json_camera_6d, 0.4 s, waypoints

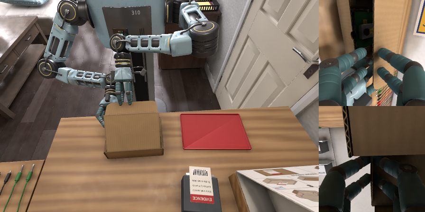R -209 81 654, 5 87 -49, 100 -5 0, 0, tips 19 -7 130, 19 7 130, -19 7 130, -19 -7 130. L -137 -20 659, 4 98 17, 4 17 -98, 16, tips 19 17 131, 19 -16 131, -19 -16 131, -19 17 132. Base. Camera 1478, 0 -61 -79
{"right": {"position": [-0.209, 0.081, 0.654], "rotation": [0.023, 0.493, 0.870, 0.999, -0.051, 0.003], "gripper": 0.000, "thumb": [0.019, -0.007, 0.130], "index": [0.019, 0.007, 0.130], "middle": [-0.019, 0.007, 0.130], "ring": [-0.019, -0.007, 0.130]}, "left": {"position": [-0.137, -0.020, 0.659], "rotation": [0.998, -0.045, 0.036, 0.043, 0.173, -0.984], "gripper": 0.016, "thumb": [0.019, 0.017, 0.131], "index": [0.019, -0.016, 0.131], "middle": [-0.019, -0.016, 0.131], "ring": [-0.019, 0.017, 0.132]}, "base": [0.000, 0.000, 0.000]}

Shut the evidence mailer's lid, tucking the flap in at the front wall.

{"right": {"position": [-0.208, 0.080, 0.654], "rotation": [0.024, 0.492, 0.870, 0.999, -0.051, 0.002], "gripper": 0.000, "thumb": [0.019, 0.004, 0.125], "index": [0.019, -0.011, 0.120], "middle": [-0.019, -0.010, 0.121], "ring": [-0.019, 0.008, 0.123]}, "left": {"position": [-0.137, -0.024, 0.655], "rotation": [0.998, -0.044, 0.038, 0.048, 0.247, -0.968], "gripper": 0.014, "thumb": [0.019, 0.015, 0.131], "index": [0.019, -0.016, 0.131], "middle": [-0.019, -0.016, 0.131], "ring": [-0.019, 0.015, 0.131]}, "base": [0.000, 0.000, 0.000]}
